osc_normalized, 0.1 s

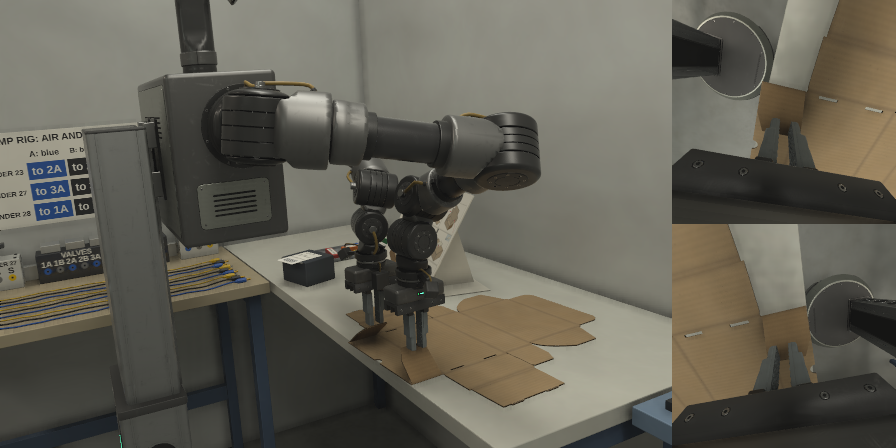R 378 -162 61, 0 0 -100, -100 -7 0, 14. L 369 -4 62, 0 0 -100, 100 6 0, 14. Base. Camera -185 -1114 540, 39 90 -21, 91 -41 -7

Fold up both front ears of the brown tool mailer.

[0.086, -0.053, 0.049, -0.024, 0.001, 0.000, 0.74, 0.080, 0.063, 0.047, 0.026, 0.004, 0.000, 0.75, 0.000, 0.000, 0.000]
